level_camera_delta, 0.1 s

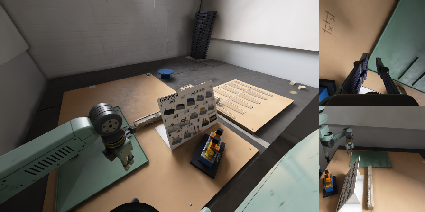R -137 455 209, 3 100 -1, -85 3 52, 21. Base. Camera 576, 0 62 79, 100 0 0

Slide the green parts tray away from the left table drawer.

R452520474499523500500
